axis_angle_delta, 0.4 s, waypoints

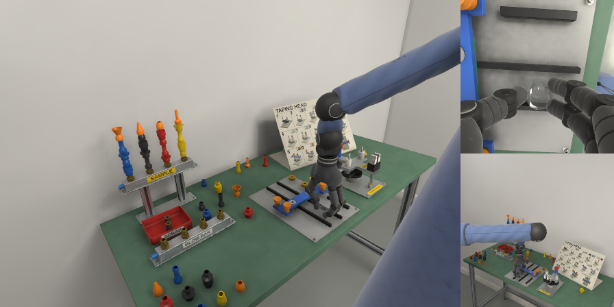R 633 -281 889, 0 0 -100, -97 -23 0, 23, tips 0 -23 177, 15 22 178, -15 23 178. Base. Camera 40 272 1495, 84 -32 -44, -39 -92 -7

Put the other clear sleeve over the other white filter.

position: 0.2 -0.3 2.3; gripper: 0.7; thumb: 0.0 0.8 -0.3; index: 0.0 -0.6 -0.2; middle: 0.0 -0.6 -0.2
